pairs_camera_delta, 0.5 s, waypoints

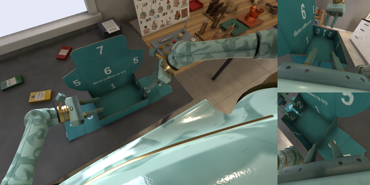R 48 -41 620, -54 47 70, 15 -77 62, 43. L -174 53 585, 84 -21 50, 46 78 -43, 44. Base. Head -30 61. Camera 611, 0 -48 -88

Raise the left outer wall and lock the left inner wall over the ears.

R: position x=-22 y=+8 z=-13 rotation rx=-0.9 ry=+34.2 rz=+29.8 grip=+10 | L: position x=+0 y=+5 z=+6 rotation rx=-0.5 ry=-0.4 rz=+0.3 grip=+1 | base forward=+0 left=+0 turn_left=+0.0
